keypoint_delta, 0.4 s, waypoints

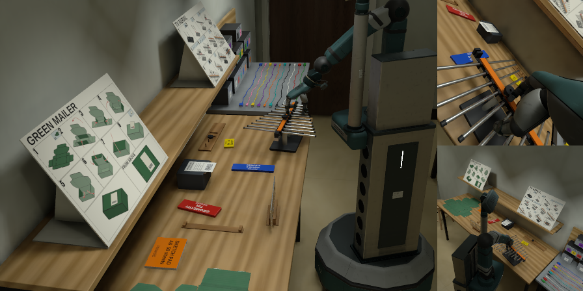R 283 862 1971, -1 100 0, -100 -1 0, 30, tips 15 15 125, 14 77 125, 6 43 74. Base. Camera 1025, -3 45 89, 100 7 0

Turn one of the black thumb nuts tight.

R483501477506500504497500497t500500500i501502500m500500500 B500500500
